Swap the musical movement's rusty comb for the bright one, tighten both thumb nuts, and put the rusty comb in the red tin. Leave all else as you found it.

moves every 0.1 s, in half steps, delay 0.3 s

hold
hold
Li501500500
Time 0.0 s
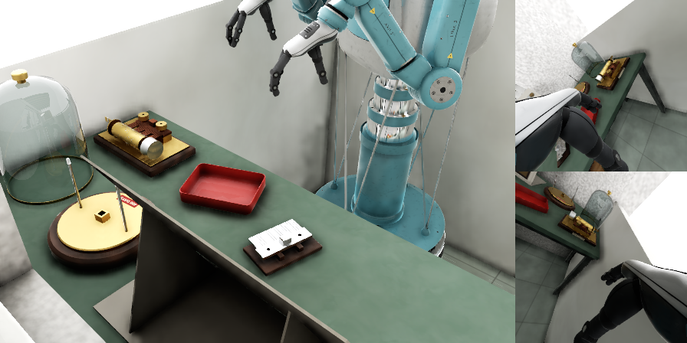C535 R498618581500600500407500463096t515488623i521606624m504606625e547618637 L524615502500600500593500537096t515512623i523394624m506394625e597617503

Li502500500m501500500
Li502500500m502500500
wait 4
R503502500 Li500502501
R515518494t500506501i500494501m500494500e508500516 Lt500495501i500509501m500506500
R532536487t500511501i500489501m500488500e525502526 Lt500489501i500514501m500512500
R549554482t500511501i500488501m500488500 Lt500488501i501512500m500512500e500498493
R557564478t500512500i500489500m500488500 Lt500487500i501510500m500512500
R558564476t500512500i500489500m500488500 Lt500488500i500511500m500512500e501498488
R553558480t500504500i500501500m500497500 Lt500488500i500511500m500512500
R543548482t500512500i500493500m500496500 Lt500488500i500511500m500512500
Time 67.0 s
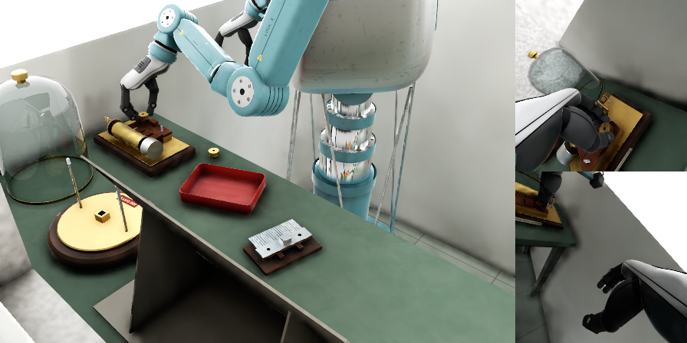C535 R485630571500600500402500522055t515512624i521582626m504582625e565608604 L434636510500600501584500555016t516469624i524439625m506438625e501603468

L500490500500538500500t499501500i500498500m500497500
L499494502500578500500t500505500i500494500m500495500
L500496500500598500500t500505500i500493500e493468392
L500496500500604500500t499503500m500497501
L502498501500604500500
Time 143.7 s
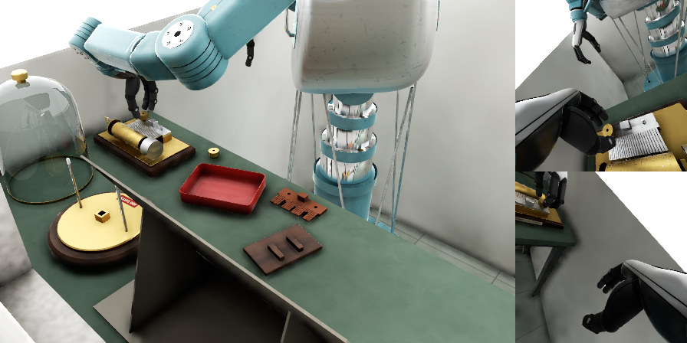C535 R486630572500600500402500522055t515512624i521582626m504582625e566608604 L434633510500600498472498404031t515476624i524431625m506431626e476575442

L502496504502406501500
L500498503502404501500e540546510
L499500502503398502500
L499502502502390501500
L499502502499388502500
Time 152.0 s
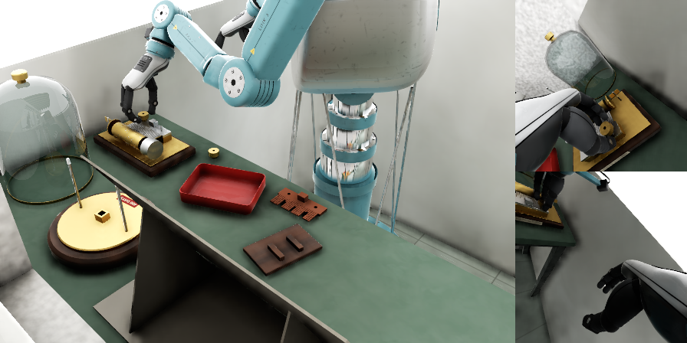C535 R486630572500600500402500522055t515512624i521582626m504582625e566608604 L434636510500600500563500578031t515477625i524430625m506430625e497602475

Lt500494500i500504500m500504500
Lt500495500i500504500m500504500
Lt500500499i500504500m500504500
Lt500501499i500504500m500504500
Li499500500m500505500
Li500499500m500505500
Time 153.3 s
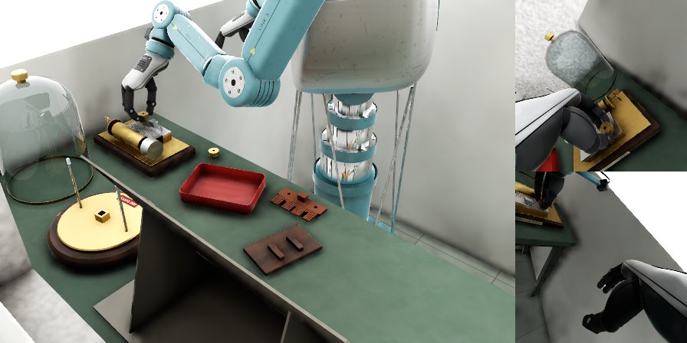C535 R486630572500600500402500522055t515512624i521582626m504582625e566608604 L434636510500600500563500578017t515470624i524437625m506439625e497602475

L500500500500604500500t502487497i499507498
L500500500500606500500t502486496e499466384
L500500500501606498500t502484495i499509497m500507497
L502500501501606498500t502482494i498510496m500508496
L502500501501608498500t502482494
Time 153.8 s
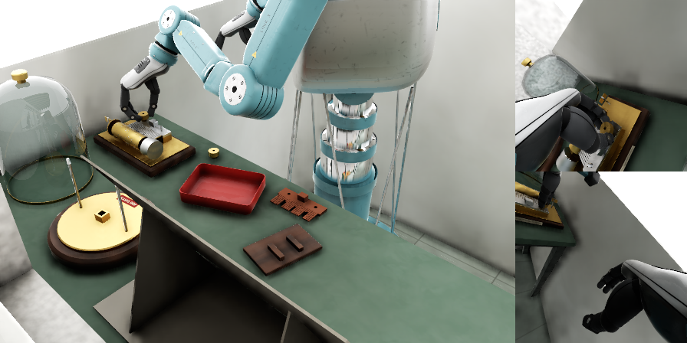C535 R486630571500600500402500522055t515512624i521582626m504582625e566608604 L434636510500600499594500535016t515470624i524438626m506440625e498600459

L502502501501606498500
L502500501501600498500
L502500501502594497500e450432473
L503500500501592498500
L501500498501592498500
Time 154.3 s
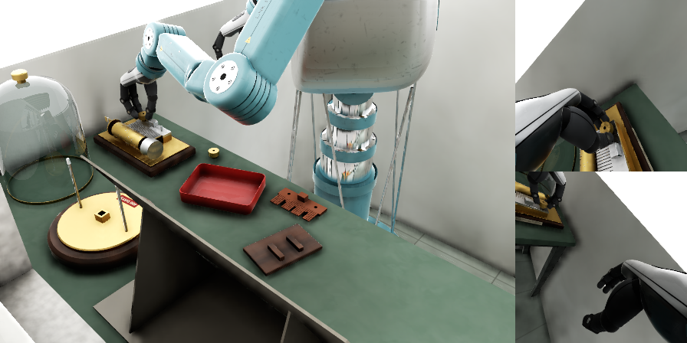C535 R486630572500600500402500522055t515512624i521582626m504582625e566608604 L434636510500600499581499442016t515469624i524438625m506440625e493585435

L501500498501596498500
L502500501501602498500
L502500501500606500500
L503500500498608499500
L503500500498608499500
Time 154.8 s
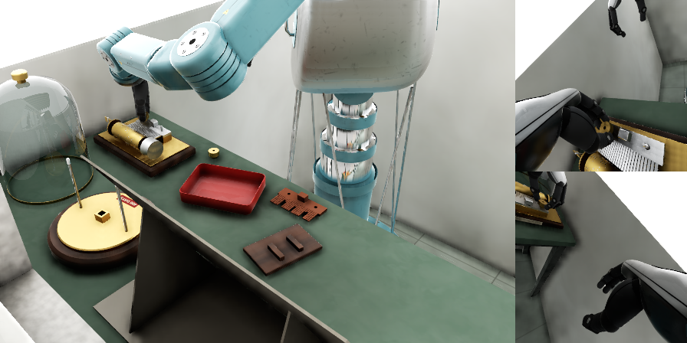C535 R486630572500600500402500522055t515512624i521582626m504582625e566608604 L434636510499600500510500400016t515469624i524437625m506439625e481574435

L503500500498608499500
L503498500500582500500
hold
L501500498497510500500
hold
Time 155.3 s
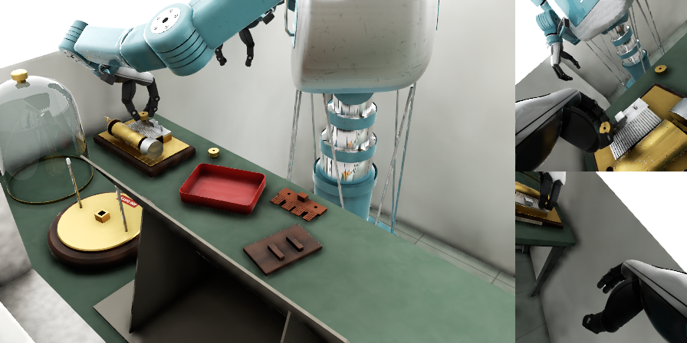C535 R486630572500600500402500522055t515512624i521582626m504582625e566608604 L434636510500600501424500436016t514469624i523438625m506440625e468572458

hold
L501496498t502487496i499507498m500505498
L501492498t501496499i500502499m500502499
L501486498t500501500i500499500m500499500
L501482498500492503500t500501500i500498500m500499500
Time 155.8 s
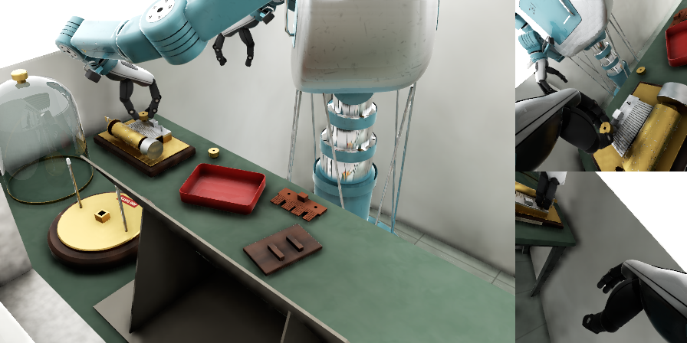C535 R486630572500600500402500522055t515512624i521582626m504582625e566608604 L434636510500600500413500450016t514470624i523438625m506440625e466571463

L498486499500456503500t500501500i500498500m500498500
L498496499500416500500t500503500i500496500m500495500e531510418
L498498499500396500500t501505500i500495500m500492500
L501498498500392500500i500495500
L500496500502392501500
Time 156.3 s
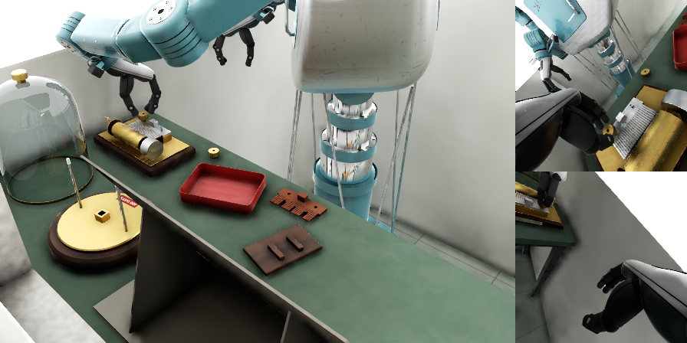C535 R486630572500600500402500522055t515512624i521582626m504582625e566608604 L434633510499600500420499440019t514472624i524436625m506438625e467571458

L500496500502392501500
L500496503504398501500e552510444
L500496503504402501500e552526467
L502498501502404501500
L500498500500404503500
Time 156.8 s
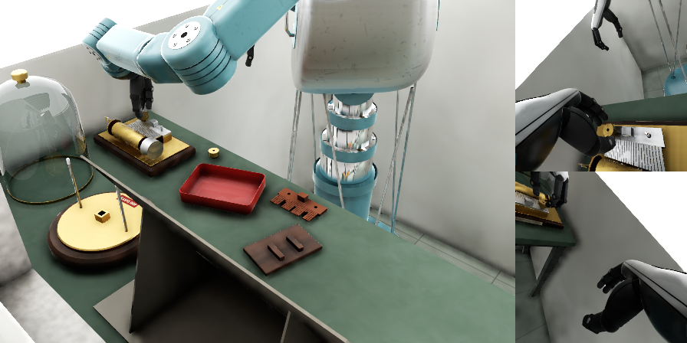C535 R486630572500600500402500522055t515512624i521582626m504582625e566608604 L434633510500600498503498400031t515476624i524430625m506430625e480572436

L499500502500402503500
L497502500500396503500
L497502500499392502500
L499502502499392502500
L499504502499392502500
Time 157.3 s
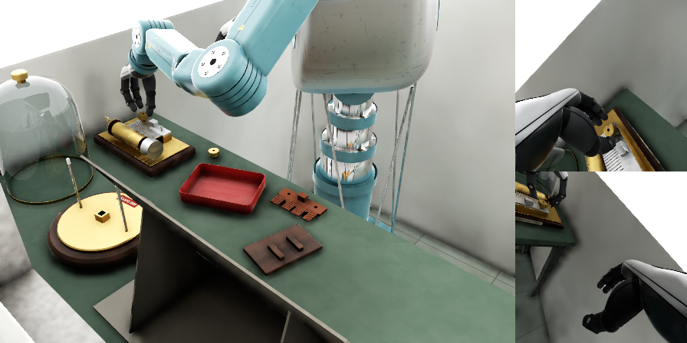C535 R486630572500600500402500522055t515512624i521582626m504582625e566608604 L434632510501600500579499439031t515476624i524430625m506430625e491582433

L500504500499392502500
L502504501498392499500
L502504501498392499500
L503508502497416500500
L503516502497458500500
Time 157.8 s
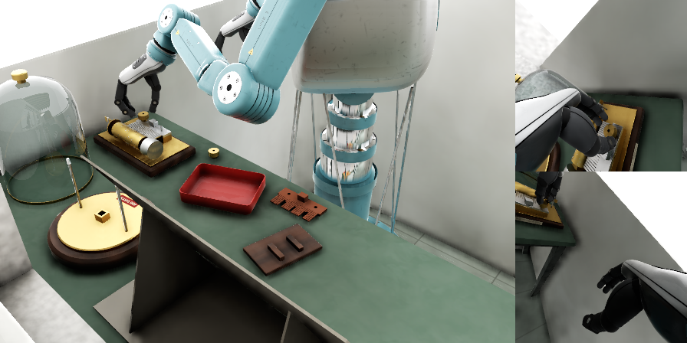C535 R486630572500600500402500522055t515512624i521582626m504582625e566608604 L434633510500600501595500531031t515476624i524430625m506430625e496598456

L502516501
hold
hold
L499500502
hold
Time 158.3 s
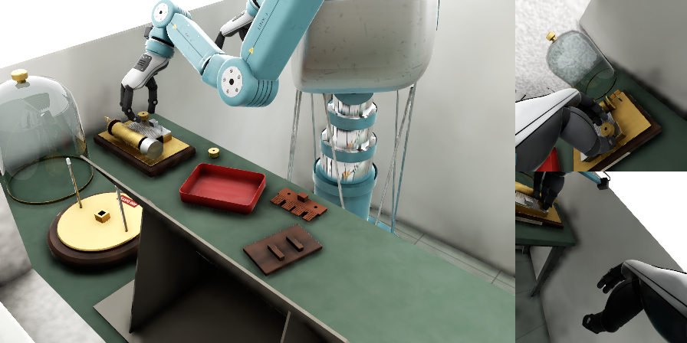C535 R486630572500600500402500522055t515512624i521582626m504582625e566608604 L434636510500600500562500578031t515476624i524430625m506430625e496601474

Lt500498500i500501500m500502500
Lt500496500i500503500m500504500
Lm500504500
Lt500497500i500503500m500505500
Lt500497500i500503500m500505500
Lt500497500i500503500m500505500
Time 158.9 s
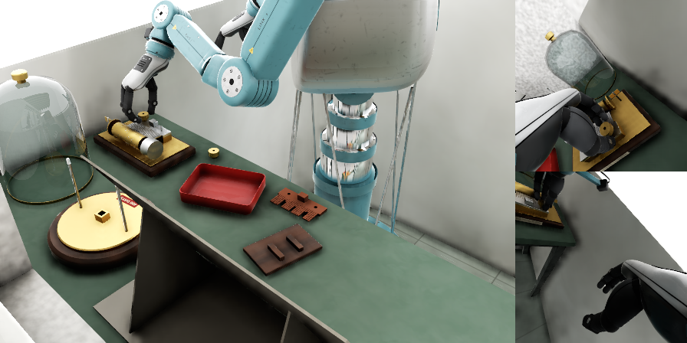C535 R486630572500600500402500522055t515512624i521582626m504582625e566608604 L434636510500600500563500578028t515475624i524431625m506432625e496601474

Lt500501500i500503500m500502500
Lt500502500i500503500m500499499
Li500504500
hold
Lt500496500i500501500m500502500
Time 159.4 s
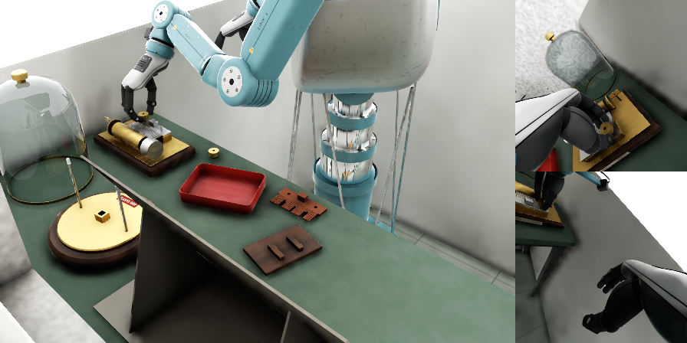C535 R486630572500600500402500522055t515512624i521582626m504582625e566608604 L434636510500600500563500578021t515472624i524436625m506437626e496601474

Lt501488498i499503499m500505499
Lt501483495i499506497m500508497
Lt501488497i499505498m500506498
L500500500500506500500t501488497i499507498m500507498e496496489
L500500500500542500500e497496450
L497500500500582500500
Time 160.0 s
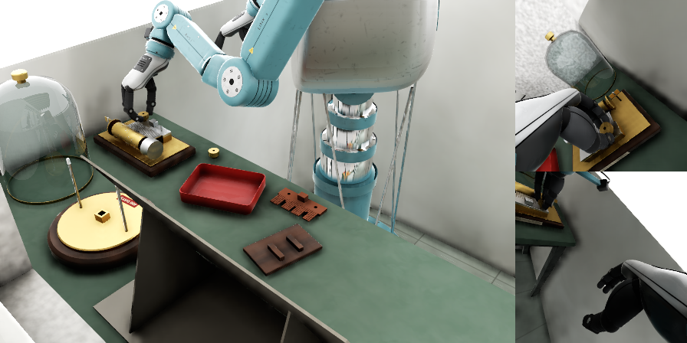C535 R486630572500600500402500522055t515512624i521582626m504582625e566608604 L434636510500600500563500578017t515470624i524438625m506438625e496601474

L500500500500604500500t500487496m500507497
L500500500500608500500t501484495i499507498m499508497
L500500500500606500500t501482494i499508497m499509496e493452390
L500500500501606498500t501482494
L500500500501608498500
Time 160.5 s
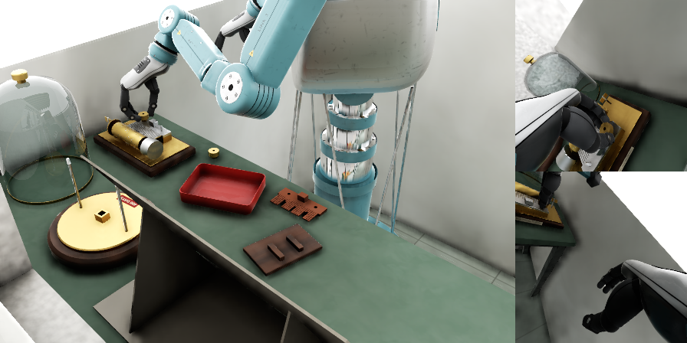C535 R486630572500600500402500522055t515512624i521582626m504582625e566608604 L434636510500600500592500539017t516470624i524439625m507438625e497599459

L500500500501606498500
L500500500501600498500
L502500501501596498500e454432471
L501500498501592498500
L500500497501588498500
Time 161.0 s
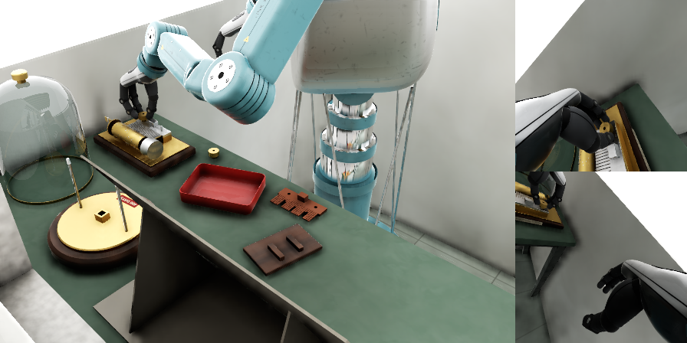C535 R486630572500600500402500522055t515512624i521582626m504582625e566608604 L434636510500600499584499446016t516470624i524439625m506438625e493585435

L498500499501590498500
L500500500501598498500
L500500500501606498500
L500500500501608498500
L500500500500608500500
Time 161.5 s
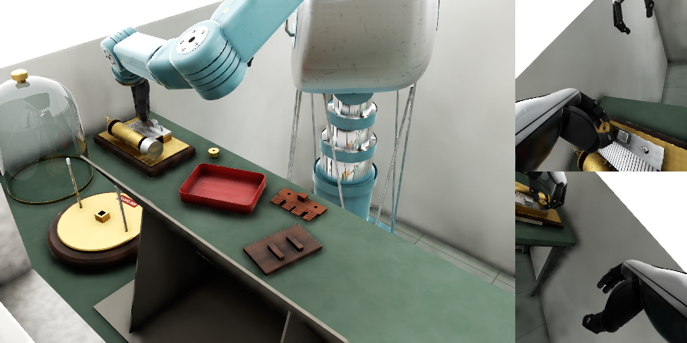C535 R486630572500600500402500522055t515512624i521582626m504582625e566608604 L434636510500600499516499401016t516469624i524439625m506438625e481573434

L500500500500608500500
L500498500500592500500
L500498500499550502500t499483495i498508498m500510496
L500498500499516502500
hold
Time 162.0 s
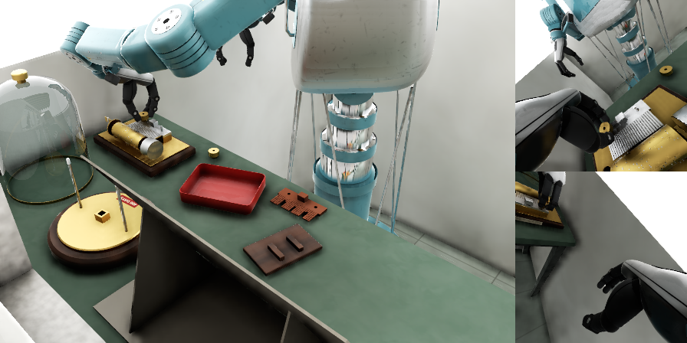C535 R486630572500600500402500522055t515512624i521582626m504582625e566608604 L434636510500600500428500431016t516469624i524439625m506438625e468572456

hold
L499496502t500485495i499507498m500509496
L500492500t500494498i500503499m500504498
L500486500t500501500i500499500m500499500
L500482500500492500500t500501500
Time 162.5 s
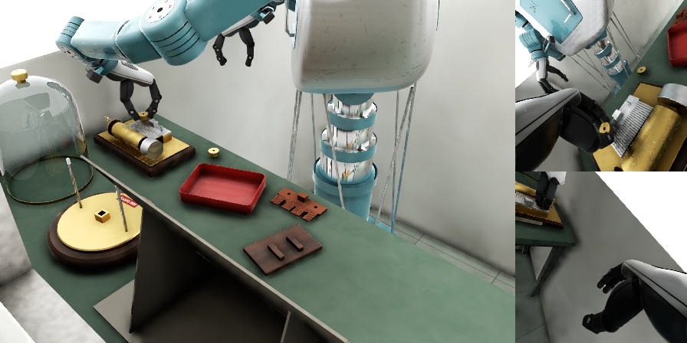C535 R486630572500600500402500522055t515512624i521582626m504582625e566608604 L434636510500600500414500448016t515470624i524439625m506438625e466571462

L499486502500458500500t500501500i500498500m500499500
L500496500500418500500t500503500i500496500m500496500e532508421
L501498498500398500500t500505500i500493500m500493500
L501498498500392500500
L501498498502392501500t500503500
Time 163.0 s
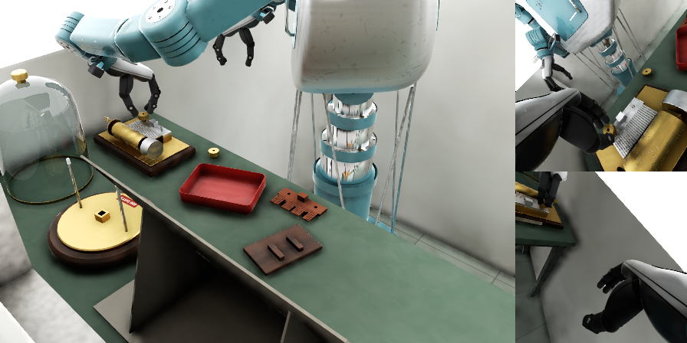C535 R486630572500600500402500522055t515512624i521582626m504582625e566608604 L434633510500600500421500438019t515471624i524438625m506437625e467571458

L500498500503394500500
L502496501503396500500i500499500e551510446
L503496502503398500500e562542471
L503498502502398501500e566564495
L500500500500398503500
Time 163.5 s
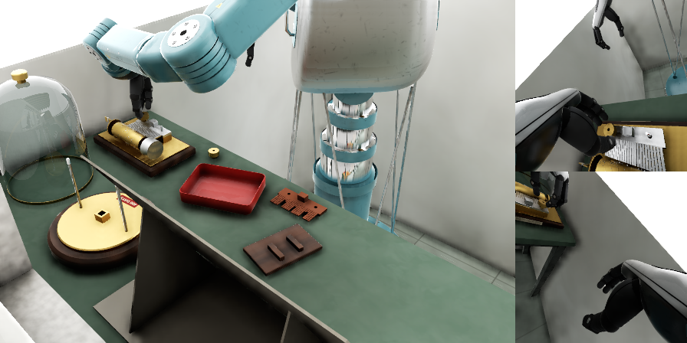C535 R486630572500600500402500522055t515512624i521582626m504582625e566608604 L434633510500600498504498400031t515476624i524431625m506430625e480572436

L499502502500396503500
L499504502499394502500
L500504500499392502500
L500504500499392502500
L500504500499392502500
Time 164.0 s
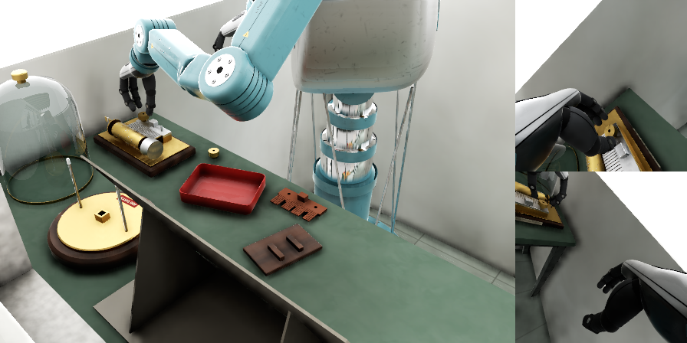C535 R486630572500600500402500522055t515512624i521582626m504582625e566608604 L434632510500600500582500443031t515476624i524430625m506430625e494585435

L500506500498392499500
L502506501498392499500
L503504502498396499500e481508608
L505510504496428499500
L502518501496470499500
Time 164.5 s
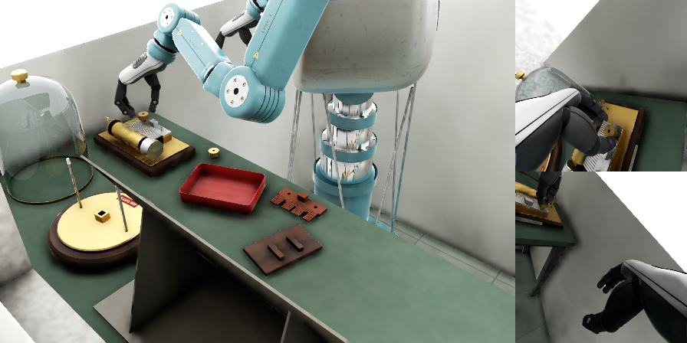C535 R486630572500600500402500522055t515512624i521582626m504582625e566608604 L433633510500600501593500536031t515476624i524430625m506430625e499600460

L502516501498494499500
hold
hold
hold
Lt500496500i500504500m500504500
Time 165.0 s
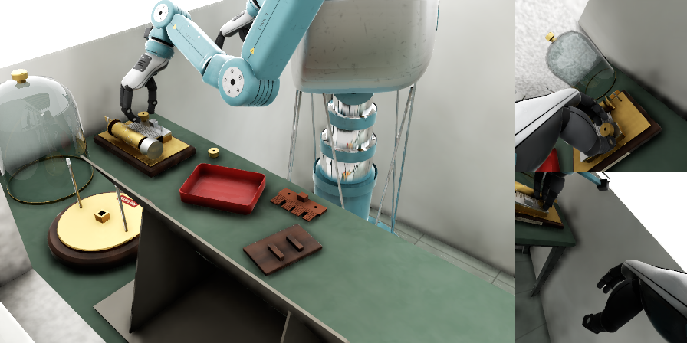C535 R486630572500600500402500522055t515512624i521582626m504582625e566608604 L434636510500600500563500578031t515476624i524430625m506430625e497602475

hold
Lt500496500i500504500m500505500
Lt500496500i500504500m500505500
Li500504500m500505500
Lt500497500i500505500m500505500
Lt500499500i500501500m500501500
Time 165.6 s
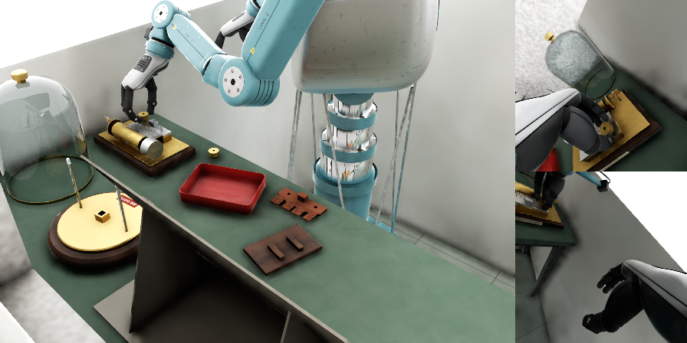C535 R486630572500600500402500522055t515512624i521582626m504582625e566608604 L434636510500600500563500578024t515473624i524434625m506434625e497602475

L500500500t501491498i499503499m500503498
Lt501484495i499507498m500507497
Lt502481494i498509497m500508496
L500500500500516500500t502481494i498510497m500510496
L498500499500556500500e504498438
L498500499500590500500
L500500500500604500500i499509497
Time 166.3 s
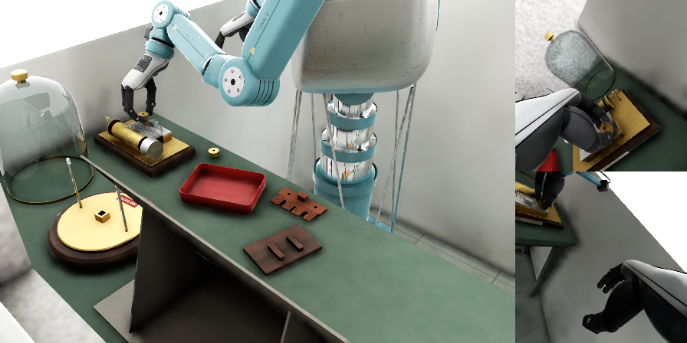C535 R486630572500600500402500522055t515512624i521582626m504582625e566608604 L434636510500600500564500577016t515469624i524437625m506438625e497602475

L500500500500606500500e499464384
L500500500500606500500
L500500500501606498500
L500500500501608498500
L502500501503606500500
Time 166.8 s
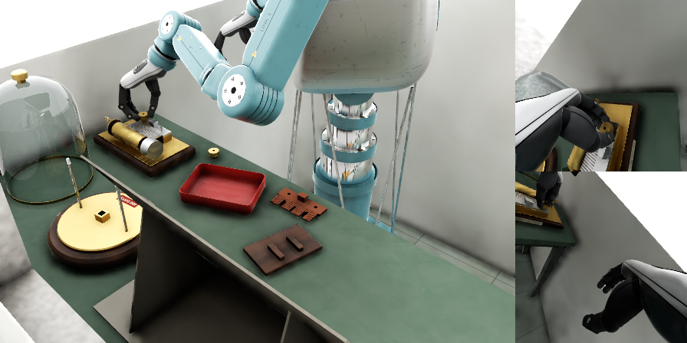C535 R486630572500600500402500522055t515512624i521582626m504582625e566608604 L434636510500600499600500506016t516469624i524438625m507439625e498598453

L502502501503604500500
L502500501501602498500e448430473
L501500498501596498500
L501500498501594498500
L500500500501598498500
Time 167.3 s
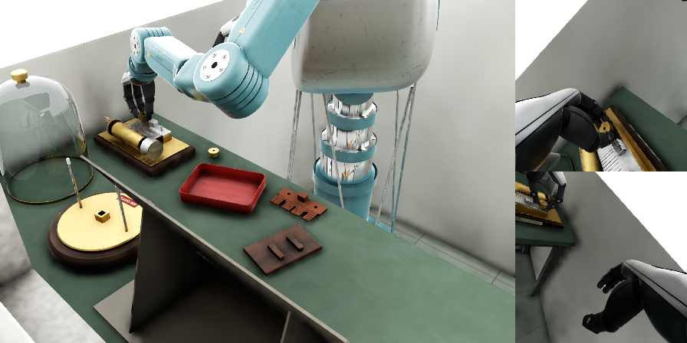C535 R486630572500600500402500522055t515512624i521582626m504582625e566608604 L434636510500600499562499421016t516469624i524438625m507439625e491581433

L500500500501602498500t500482494
L502500501500606500500
L502500501500608500500
L502500501500608500500
L502500501500602500500
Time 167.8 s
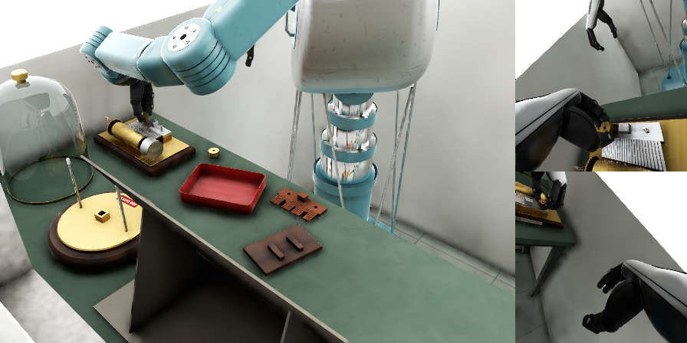C535 R486630572500600500402500522055t515512624i521582626m504582625e566608604 L434636510500600500478500402016t516469624i524438625m507439625e478574439

L503498500500568500500
hold
hold
hold
hold
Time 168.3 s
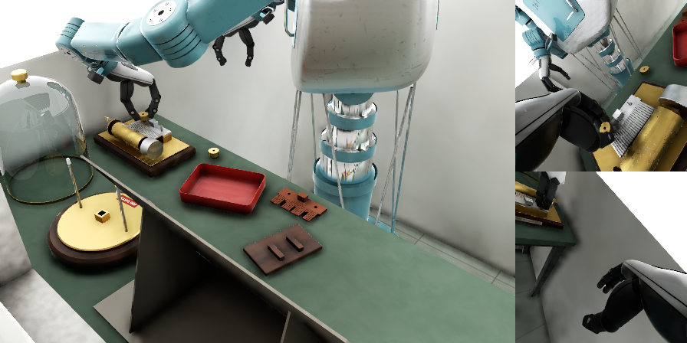C535 R486630572500600500402500522055t515512624i521582626m504582625e566608604 L434636510500600501415501447016t516469624i524438625m507439625e467571461

L500496500t500489497i499505499m500505498
L500492500t500499500i500501500m500501500
L500486500t500501500i500499500m500499500
L501484498499494502500t500501500i500499500m500499500
L500488500499458502500t500501499i500498499m500498499
L500496500500418500500t500504500i500495500m500495500e533510420
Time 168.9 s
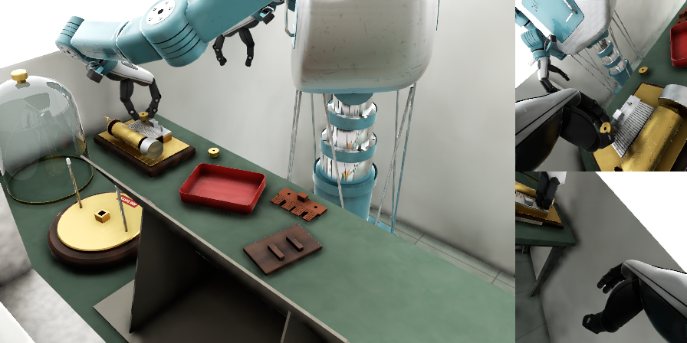C535 R486630572500600500402500522055t515512624i521582626m504582625e566608604 L434636510500600500415500447018t516471625i524437626m507438626e466571462

L500498497500398500500t500505500i500494500m500493500
L501496498500392500500
L500496500502392501500
L500496500502394501500
L502498501504400501500e551510446
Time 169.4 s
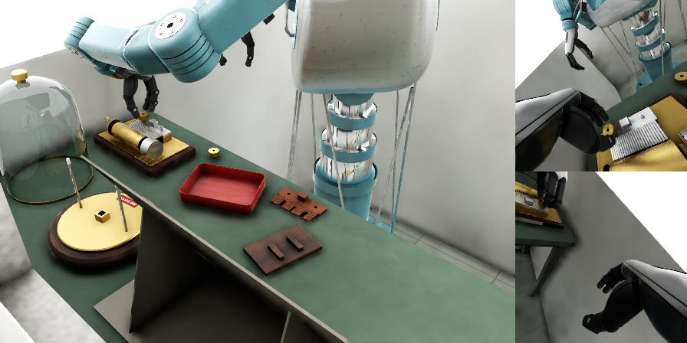C535 R486630572500600500402500522055t515512624i521582626m504582625e566608604 L434633510500600498458499409028t515475624i524432625m507432625e472572448

L500496503504404501500e552526467
L502498501502406501500
L500498500499404502500
L499500502500400503500
L499502502500396503500
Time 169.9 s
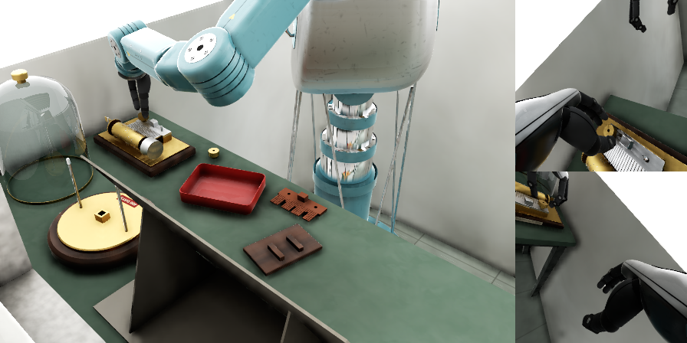C535 R486630572500600500402500522055t515512624i521582626m504582625e566608604 L434632510501600499546499411031t515476624i524430625m507430625e485575432

L499504502502394501500
L500504500500394500500
L500504500497394500500
L502504501497394500500
L502504501497394500500
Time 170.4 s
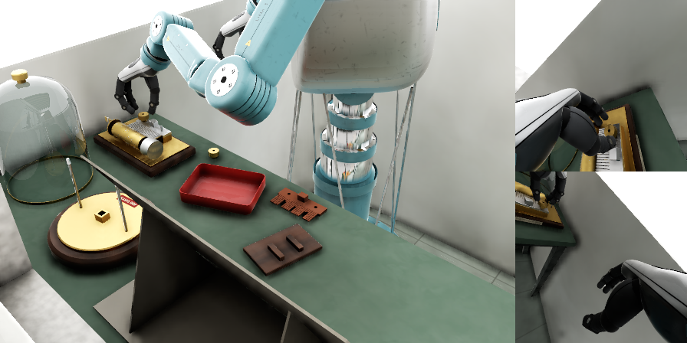C535 R486630572500600500402500522055t515512624i521582626m504582625e566608604 L434633510500600501599500483031t516476624i524430625m507430625e494589440

L502504501498392499500
L502510504498416499500
L502518504497458500500
L502516501
L503510500498500499500
